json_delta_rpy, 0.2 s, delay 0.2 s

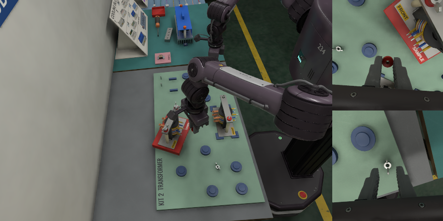R 381 -317 840, 0 0 -100, -29 -96 0, 28. L 527 105 919, 1 0 -100, 40 -91 0, 18. Base. Camera 587 587 1659, 4 -61 -79, -100 4 -9

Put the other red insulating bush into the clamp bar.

{"left": {"position": {"x": -32.8, "y": -35.9, "z": 6.8}, "rotation": {"roll": 0.5, "pitch": 0.2, "yaw": 4.9}, "grip": 0.09}}
